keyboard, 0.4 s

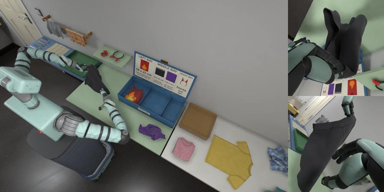R -340 1102 754, -25 81 52, -35 -58 73, 41, tips 12 13 104, 18 66 105, 3 67 105. L -457 944 931, 64 28 71, -25 -81 54, 0, tips 12 -38 102, 18 -45 106, 4 -44 105. Base. Camera 1385, 0 83 56, 100 -1 0

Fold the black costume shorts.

R> a22 f15 s20 q10 z3 thumb 0 -1 0 index 0 1 0
